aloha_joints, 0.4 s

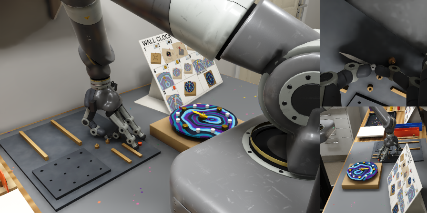R joints -30 61 -40 93 35 54 99, 647 14 18, -1 -1 -100, -83 -56 1, 6, tips 0 -16 158, 30 111 168, 0 12 160, -30 110 168. Torso joints 798. Base. Camera -107 379 529, 71 -55 -44, -62 -79 -1
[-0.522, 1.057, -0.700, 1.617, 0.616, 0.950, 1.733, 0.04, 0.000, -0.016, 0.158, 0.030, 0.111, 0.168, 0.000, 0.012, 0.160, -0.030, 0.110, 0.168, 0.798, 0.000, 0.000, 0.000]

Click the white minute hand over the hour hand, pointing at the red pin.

[-0.535, 0.974, -0.734, 1.669, 0.572, 0.979, 1.715, 0.00, 0.000, -0.014, 0.156, 0.030, 0.114, 0.165, 0.000, 0.009, 0.158, -0.030, 0.107, 0.170, 0.798, 0.000, 0.000, 0.000]
